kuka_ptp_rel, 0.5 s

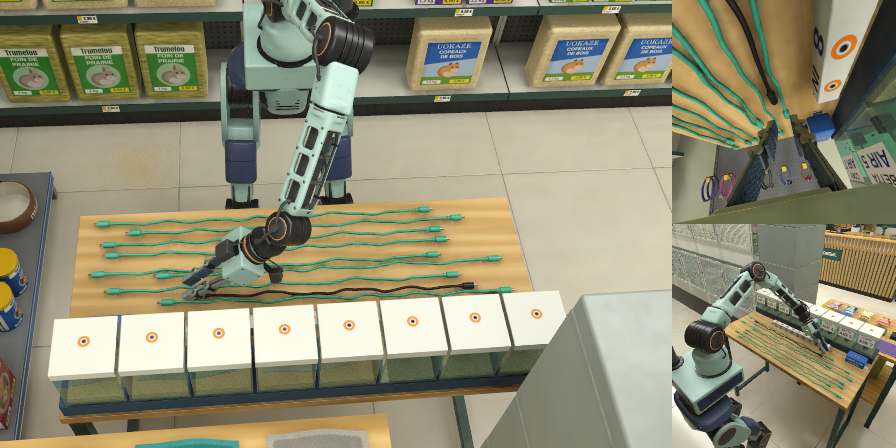R joints -17 62 -30 85 -28 41 -67, 592 -229 862, 0 -70 -71, 100 1 0, 24. Torso joints 374. Camera 1407 -89 2280, -56 10 -82, 9 99 6

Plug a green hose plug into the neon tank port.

PTP_REL {A1 5.11, A2 5.36, A3 0.36, A4 -4.64, A5 -0.19, A6 -2.71, A7 -0.33}
